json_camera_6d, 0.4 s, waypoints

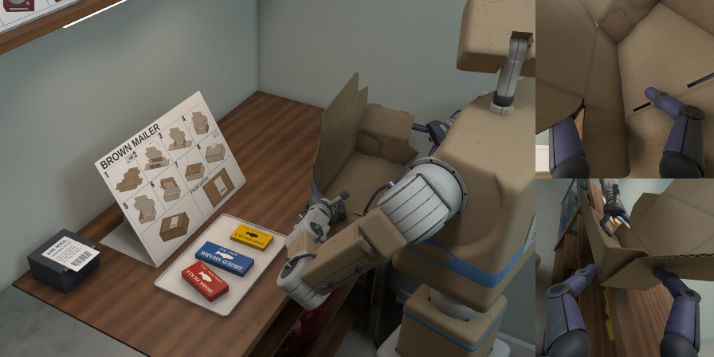R 402 -82 1760, -89 39 -24, -42 -91 6, 81, tips 0 -48 146, 0 49 146. L 176 42 1672, 30 -33 90, 65 75 6, 73, tips 0 37 142, 0 -52 146. Base. Camera 1058, 0 -81 -58
{"right": {"position": [0.402, -0.082, 1.760], "rotation": [0.197, -0.158, -0.968, -0.421, -0.905, 0.062], "gripper": 0.081, "thumb": [0.000, -0.048, 0.146], "index": [0.000, 0.049, 0.146]}, "left": {"position": [0.176, 0.042, 1.672], "rotation": [0.695, -0.569, -0.440, 0.655, 0.753, 0.060], "gripper": 0.073, "thumb": [0.000, 0.037, 0.142], "index": [0.000, -0.052, 0.146]}, "base": [0.000, 0.000, 0.000]}

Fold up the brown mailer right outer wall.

{"right": {"position": [0.360, -0.058, 1.748], "rotation": [0.076, -0.258, -0.963, -0.562, -0.809, 0.173], "gripper": 0.074, "thumb": [0.000, -0.048, 0.146], "index": [0.000, 0.042, 0.148]}, "left": {"position": [0.179, 0.055, 1.682], "rotation": [0.727, -0.549, -0.413, 0.625, 0.778, 0.064], "gripper": 0.097, "thumb": [0.000, 0.068, 0.141], "index": [0.000, -0.045, 0.146]}, "base": [0.000, 0.000, -0.001]}
